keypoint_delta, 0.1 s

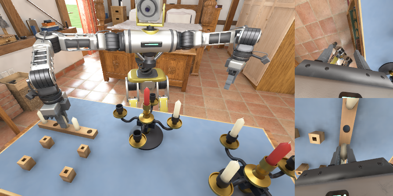R -343 428 407, 0 100 0, -12 0 99, 18. L 395 323 569, 0 100 0, -67 0 -74, 67. Base. Camera 488, 1 59 81, 100 -1 0

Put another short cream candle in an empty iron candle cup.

R500490500498500518502500482 L500500500 B500500500
